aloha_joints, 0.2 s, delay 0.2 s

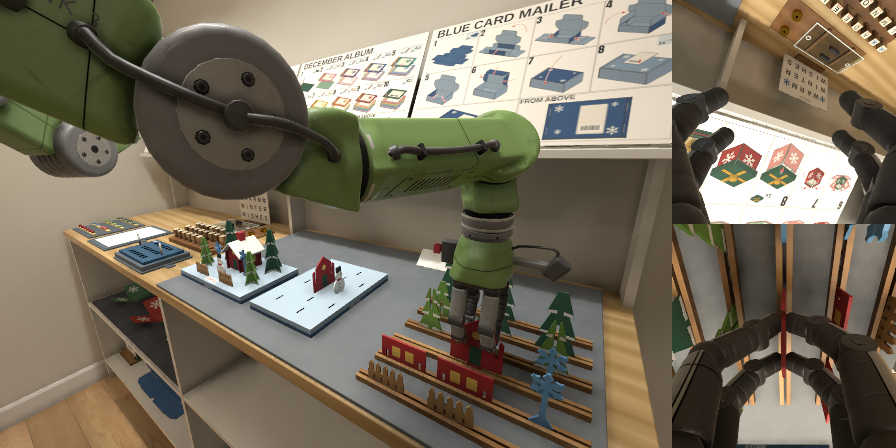R joints 21 -4 51 42 146 108 -56, 496 -358 69, 0 0 -100, -100 -1 0, 0, tips 19 -6 146, 18 7 146, -18 6 146, -18 -7 146. L joints 23 13 28 95 39 -118 -39, 609 423 345, 59 25 -77, -52 84 -12, 85, tips 18 50 147, 18 -51 146, -18 -51 146, -18 51 146. Torso joints 830. Base. Camera 85 -446 348, 75 61 -27, 62 -78 -5
[0.403, 0.221, 0.480, 1.665, 0.689, -2.058, -0.686, 0.67, 0.018, 0.050, 0.147, 0.018, -0.051, 0.146, -0.018, -0.051, 0.146, -0.018, 0.051, 0.146, 0.371, -0.064, 0.894, 0.726, 2.542, 1.881, -0.983, 0.00, 0.019, -0.006, 0.146, 0.018, 0.007, 0.146, -0.018, 0.006, 0.146, -0.018, -0.007, 0.146, 0.830, 0.000, 0.000, 0.000]

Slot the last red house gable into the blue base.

[0.404, 0.221, 0.481, 1.666, 0.690, -2.059, -0.686, 0.67, 0.018, 0.050, 0.147, 0.018, -0.051, 0.146, -0.018, -0.051, 0.146, -0.018, 0.051, 0.146, 0.363, -0.125, 1.031, 0.772, 2.442, 2.054, -0.973, 0.00, 0.019, 0.025, 0.124, 0.018, -0.036, 0.111, -0.018, -0.036, 0.111, -0.018, 0.035, 0.112, 0.830, 0.000, 0.000, 0.000]
